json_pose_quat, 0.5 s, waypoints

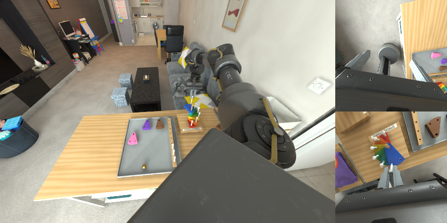R 457 -673 238, -11 12 -99, 75 67 0, 11. L 450 299 429, 0 0 -100, 44 -90 0, 110. Base. Head -45 45. Camera 108 -58 756, 50 -50 -71, -71 -71 0
{"right": {"position": [0.457, -0.673, 0.238], "rotation": [0.074, -0.408, -0.910, -0.035], "gripper": 0.011}, "left": {"position": [0.450, 0.299, 0.429], "rotation": [0.002, 0.974, 0.228, 0.000], "gripper": 0.110}, "base": [0.000, 0.000, 0.000], "head": [-0.785, 0.784]}

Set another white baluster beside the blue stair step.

{"right": {"position": [0.457, -0.672, 0.225], "rotation": [0.071, -0.408, -0.910, -0.034], "gripper": 0.000}, "base": [0.000, 0.000, -0.001]}
